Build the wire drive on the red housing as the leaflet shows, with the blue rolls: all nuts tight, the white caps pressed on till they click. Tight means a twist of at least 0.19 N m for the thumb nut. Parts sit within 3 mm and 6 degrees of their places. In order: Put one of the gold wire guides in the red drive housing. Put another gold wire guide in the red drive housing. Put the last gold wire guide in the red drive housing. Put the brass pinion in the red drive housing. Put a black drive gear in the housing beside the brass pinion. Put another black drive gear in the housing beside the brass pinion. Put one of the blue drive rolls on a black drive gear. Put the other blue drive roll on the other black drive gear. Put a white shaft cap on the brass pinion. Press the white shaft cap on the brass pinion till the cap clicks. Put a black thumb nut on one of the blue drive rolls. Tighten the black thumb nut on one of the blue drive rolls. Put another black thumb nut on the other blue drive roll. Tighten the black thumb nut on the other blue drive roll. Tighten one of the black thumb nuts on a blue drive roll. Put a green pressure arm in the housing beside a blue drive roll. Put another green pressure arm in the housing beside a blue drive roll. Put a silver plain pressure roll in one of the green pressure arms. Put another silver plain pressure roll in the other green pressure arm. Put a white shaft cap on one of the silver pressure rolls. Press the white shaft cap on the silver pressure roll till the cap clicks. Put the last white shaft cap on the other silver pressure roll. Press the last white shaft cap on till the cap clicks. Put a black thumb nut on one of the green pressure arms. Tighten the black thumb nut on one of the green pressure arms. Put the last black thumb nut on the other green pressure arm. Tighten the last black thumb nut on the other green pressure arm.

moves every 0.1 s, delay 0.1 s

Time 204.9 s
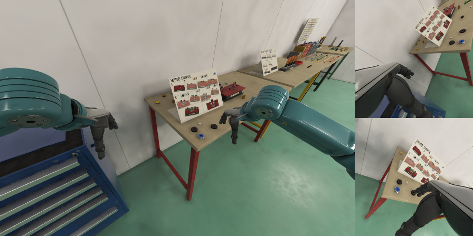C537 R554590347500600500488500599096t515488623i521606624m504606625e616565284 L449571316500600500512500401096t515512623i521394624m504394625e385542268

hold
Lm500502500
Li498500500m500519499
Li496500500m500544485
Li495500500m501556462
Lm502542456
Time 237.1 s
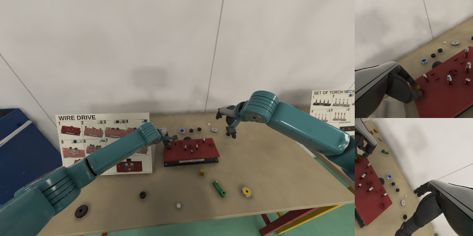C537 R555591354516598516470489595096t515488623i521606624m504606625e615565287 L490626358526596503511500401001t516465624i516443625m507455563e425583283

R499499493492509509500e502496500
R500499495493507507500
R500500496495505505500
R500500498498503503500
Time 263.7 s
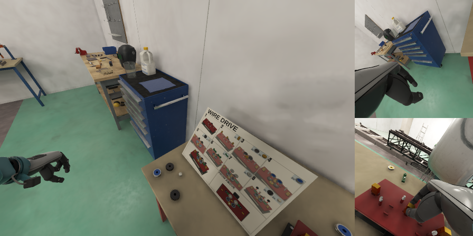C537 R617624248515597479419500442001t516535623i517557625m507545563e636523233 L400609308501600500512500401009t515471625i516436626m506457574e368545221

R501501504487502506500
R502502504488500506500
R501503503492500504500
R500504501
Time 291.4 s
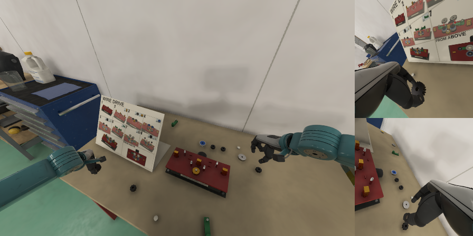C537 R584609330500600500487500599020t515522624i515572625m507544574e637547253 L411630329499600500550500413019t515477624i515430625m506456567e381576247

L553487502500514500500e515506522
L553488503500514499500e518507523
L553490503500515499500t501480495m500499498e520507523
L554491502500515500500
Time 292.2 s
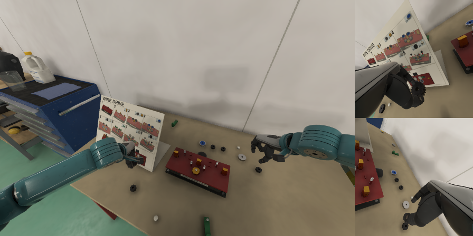C537 R584609330500600500487500599020t515522624i515572625m507544574e637547253 L456621331499600500510500401019t515477624i515430625m506455563e397582267

L554493502500515499500
L554494502500515500500
L554495502500514500500
L554495502501513500500
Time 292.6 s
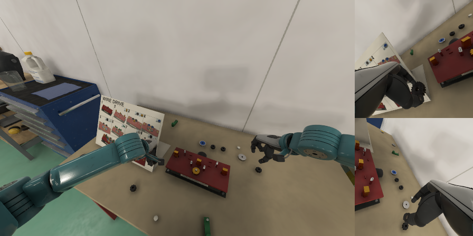C537 R584609330500600500487500599020t515522624i515572625m507544574e637547253 L478619332499600499488499401019t515477624i515430625m506455563e410583276

L554496502500513499500e538496518
L554496502500512499500e539494516
L552497502500510499500e540495513
L548499501501508500500e538496510
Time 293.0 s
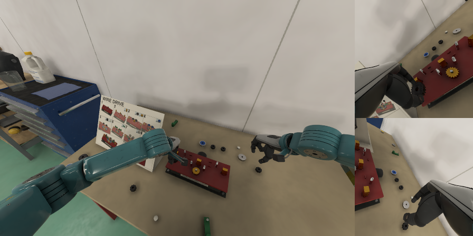C537 R584609330500600500487500599020t515522624i515572625m507544574e637547253 L501617333499600499470499405019t515477624i515430625m506455563e426581284

L537502501501506500500
L525504501501504499500
L512507501500502499500
L504510500
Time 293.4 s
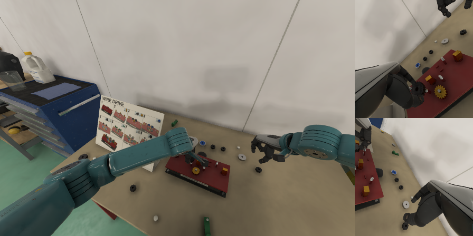C537 R584609330500600500487500599020t515522624i515572625m507544574e636547253 L517617334499600500461500408019t515477624i515430625m506455563e439580287

L500508500
hold
hold
L500500500
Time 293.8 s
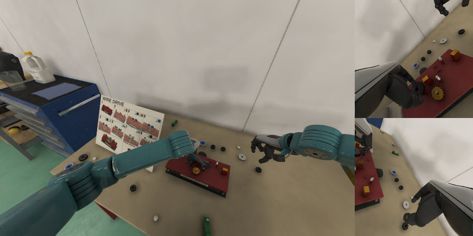C537 R584609330500600500487500599020t515522624i515572625m507544574e637547253 L518620334499600500461499408019t515477624i515430625m506455563e440581286

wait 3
L501500499500500499500
hold
L501500499499500499500
L500501499
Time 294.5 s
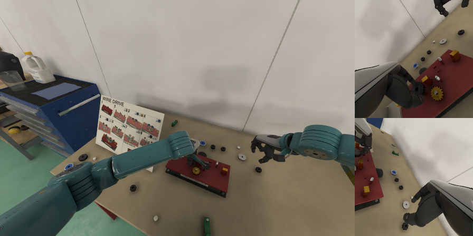C537 R584609330500600500487500599020t515522624i515572625m507544574e637547253 L518621334500600500461500408019t515477624i515430625m506455563e440582286

L500504500
L500507500
L500510500
L500512500
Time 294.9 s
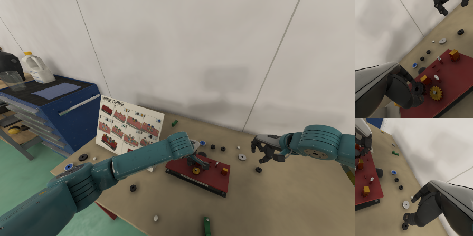C537 R584609330500600500487500599020t515522624i515572625m507544574e637547253 L518622333501600499461499408019t515477624i515430625m506455563e440583286

L500508500
L500503499
hold
hold
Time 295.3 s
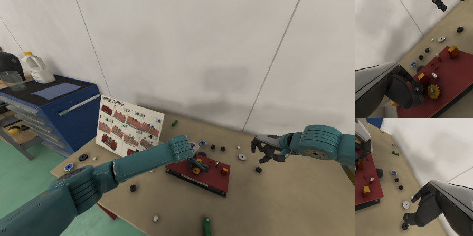C537 R584609330500600500487500599020t515522624i515572625m507544574e637547253 L518626333501600499461499408019t514477624i515430625m506455563e440584285

L500505500
L500511500
L500513500
L500510500
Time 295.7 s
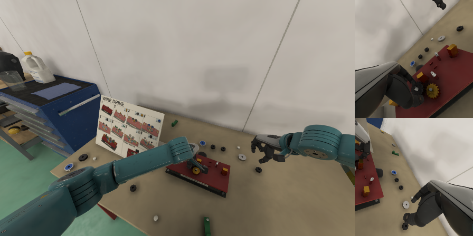C537 R584609330500600500487500599020t515522624i515572625m507544574e637547253 L518628333501600499461499408019t514477624i515430625m506455563e440585284

L500506500
hold
hold
Lt501485497i503514497
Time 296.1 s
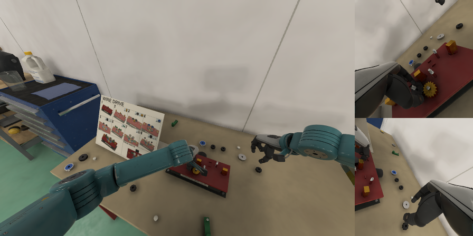C537 R584609330500600500487500599020t515522624i515572625m507544574e637547253 L518631334501600499461499408019t514477624i515430625m506455563e440586283

L500500500t500495499i501505499
Lt500501500i500499500
L500498500t500501500i499499500
L500493500t500502500i499498500
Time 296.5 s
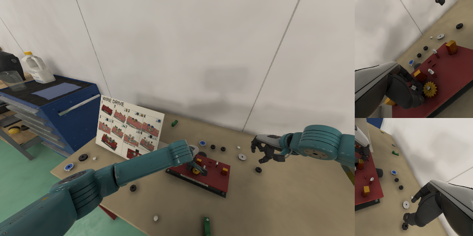C537 R584609330500600500487500599020t515522624i515572625m507544574e637547253 L518631333501600499461499408022t514479624i515428625m506455563e440586283

L498486499t501502500i500498500
L487483497500498500500t500503500i500497500
L474484496500497500500m500501505e476495500
L461488494500495500500t500502500m500501506e464496497
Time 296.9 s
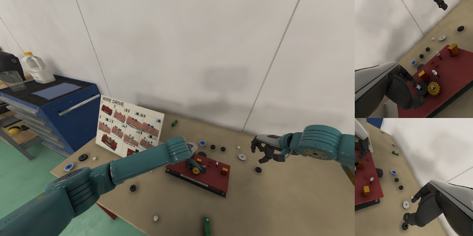C537 R584609330500600500487500599020t515522624i515572625m507544574e636547253 L515625333501600499462499407025t514481624i514426625m506455563e438585284

L452491493500494500500i501499500m500500506
L448493493500493500500m500500506
L446494495500492501500t501500500m500500506
L446497496499491501500
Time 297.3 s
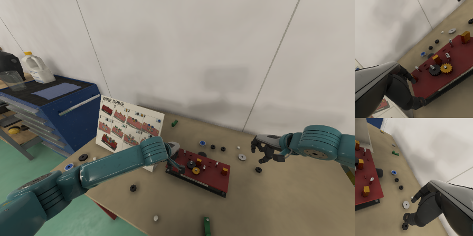C537 R584609330500600500487500599020t515522624i515572625m507544574e637547253 L495621330501600500471500404027t514482624i515424625m506456571e422584281

L446498497499491500500
L446498499500491500500e461492480
L446499500500490501500e463490480
L446499501500490501500e466489479
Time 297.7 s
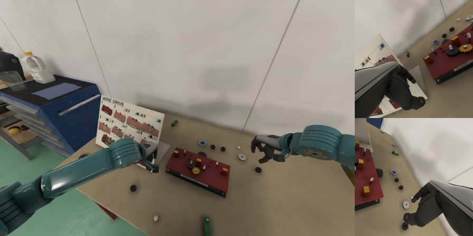C537 R584609330500600500487500599020t515522624i515572625m507544574e637547253 L473620329501600500483500401027t515482624i515424625m506456574e405583272

L446500502500490500500
L446499504500489500500
L446500505499489500500
L446501506500489501500
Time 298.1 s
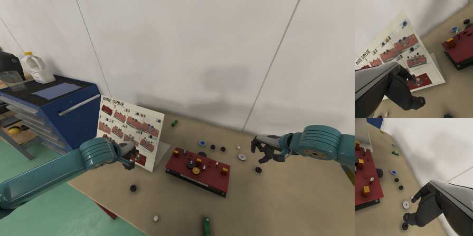C537 R584609330500600500487500599020t515522624i515572625m507544574e637547253 L450620329501600500499500400027t515482624i515424625m506456574e391579262

L447502507500489501500
L447502508500489501500
L447502510500489500500e484486484
L447503512500489500500
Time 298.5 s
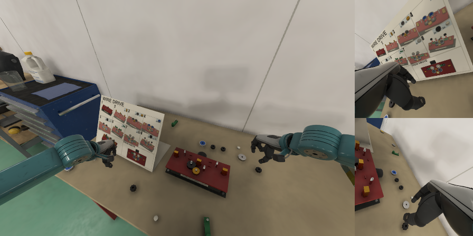C537 R584609330500600500487500599020t515522624i515572625m507544574e637547253 L428621332500600500514500401027t515482624i515424625m506456574e383574254

L447503513500490500500
L448503514500490501500
L449504515501491501500
L449506517501491501500
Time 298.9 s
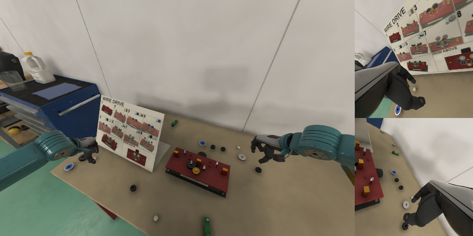C537 R584609330500600500487500599020t515522624i515572625m507544574e637547253 L406622338500600500529500404027t515482624i515424625m506456574e379570249

L450508518500491500500
L451509520500492500500
L453511521501493501500
L459516520501494501500
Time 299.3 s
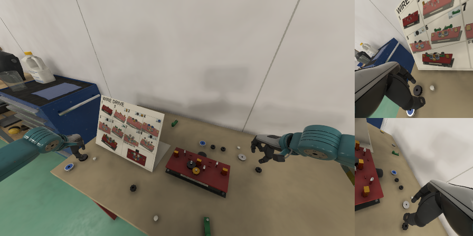C537 R584609330500600500487500599020t515522624i515572625m507544574e637547253 L385625345500600500540499408027t515482624i515424625m506456574e379570251

L468520518500495500500
L481520512e510504514
L493518505501499501500
L499511501
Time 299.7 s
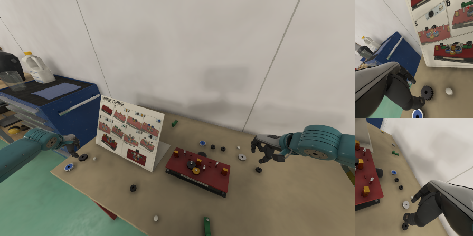C537 R584609330500600500487500599020t515522624i515572625m507544574e637547253 L373633351501600499545499411027t515482624i515424625m506456574e383572257

hold
hold
L501501500
hold
hold
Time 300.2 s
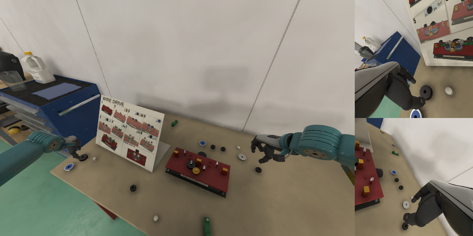C537 R584609330500600500487500599020t515522624i515572625m507544574e637547253 L373635351500600500545500411027t515482624i515424625m506456574e384573258

hold
L500506502t500503500i500497500
L500512504499500500500
L500518503t500502500i500498500
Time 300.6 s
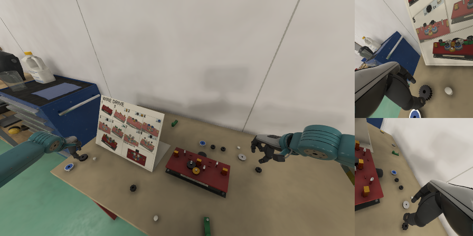C537 R584609330500600500487500599020t515522624i515572625m507544574e637547253 L373637352500600500545500411029t515483624i515423625m506456574e385573258

L500520502
L500519500
L500514500
L500508500
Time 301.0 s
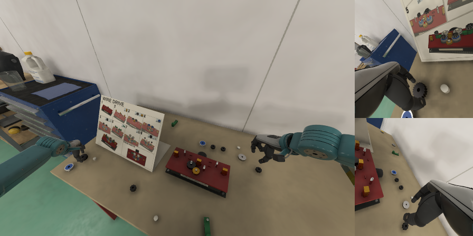C537 R584609330500600500487500599020t515522624i515572625m507544574e637547253 L373644352500600499545499411030t515484624i515422625m506456574e388576261

hold
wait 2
Lt500495500i500505500
hold
Lt500495500
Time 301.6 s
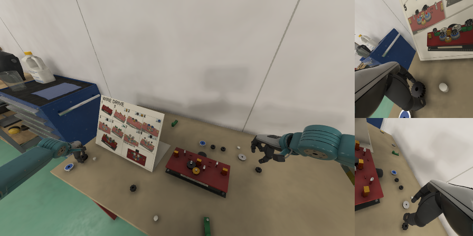C537 R584609330500600500487500599020t515522624i515572625m507544574e637547253 L373646352500600500545500411029t515484624i515423625m506456574e389577261

Lt500496500i500504500
Lt500497500i500504500
Lt500497500i500504500
Lt500498500i500503500
Lt501491498i501510498m500500498
Lt501483496i502517496m500500497
Lt501481495i502518495m500500497
L500495500t501480495i502519495m500500497
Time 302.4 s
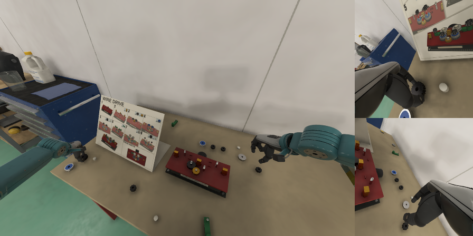C537 R584609330500600500487500599020t515522624i515572625m507544574e637547253 L373646352500600500545500411019t515477624i516429625m506456572e389577261

L501486500m500500497
L507474499500501500500m500500497
L518465497500503499500m500500497
L531464495500505499500
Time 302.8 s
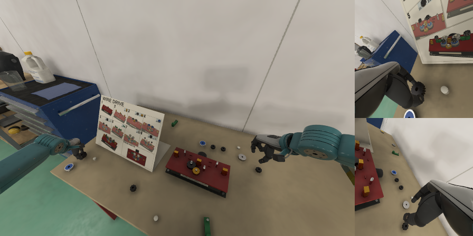C537 R584609330500600500487500599020t515522624i515572625m507544574e637547253 L375639352500600500544500410019t515477624i515430625m506456568e387575259

L541469493500506500500i503519495m500500497
L548476492500507500500e494493496
L551480492499507500500m500500497
L553483492499508499500
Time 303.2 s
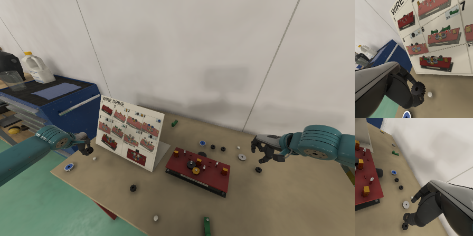C537 R584609330500600500487500599020t515522624i515572625m507544574e637547253 L392626349500600500536500407019t515477624i516430625m506456565e383572256

L554485492500508499500
L554487491500509499500m500499499
L554489491499509500500
L554490491499510500500e510503513
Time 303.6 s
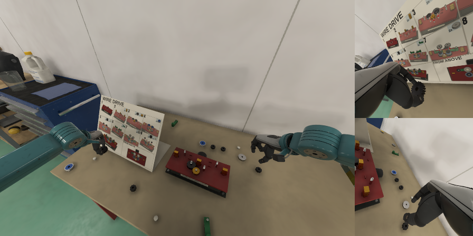C537 R584609330500600500487500599020t515522624i515572625m507544574e637547253 L415621346500600500525500403019t515477624i516430625m506456563e384572258

L555491491500510500500e512503515
L554492491500510500500e514504516
L554492491500510500500
L554493491499510499500t503481495
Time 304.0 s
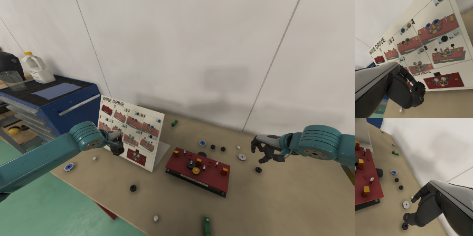C537 R584609330500600500487500599020t515522624i515572625m507544574e637547253 L437617342499600500511500401019t515477624i516430625m506455563e389574263

L554494491499510499500
L554494491500510500500
L555494491500510500500
L555495491500510500500e529502521
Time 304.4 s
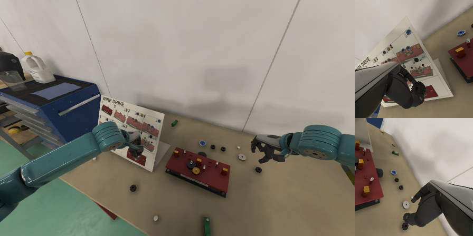C537 R584609330500600500487500599020t515522624i515572625m507544574e637547253 L460614339500600500497500400019t515477624i516430625m506455563e398577271

L555496491500510500500
L554496491500510499500
L554497491500510499500
L554498491500509500500
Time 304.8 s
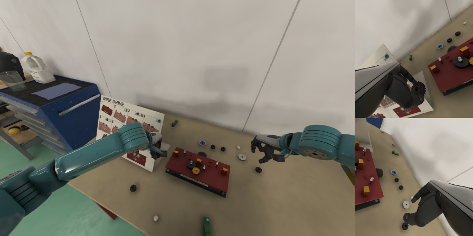C537 R584609330500600500487500599020t515522624i515572625m507544574e637547253 L483613335500600499482499402019t515477624i516430625m506455563e411578280

L555498491500508500500
L555499491500508500500e541498513
L555499491500508500500e541496511
L554501490500507499500e542497508
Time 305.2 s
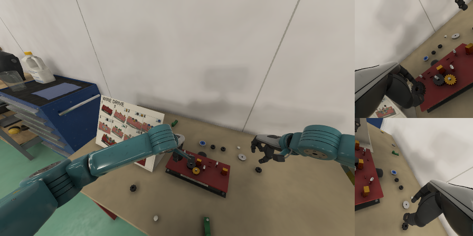C537 R584609330500600500487500599020t515522624i515572625m507544574e637547253 L506612332499600499471499404019t515477624i516430625m506455563e428579286

L554503490500506499500e543497505
L549506492500506500500e538490506
L540510493501505500500e529484507
L526513496e517484506
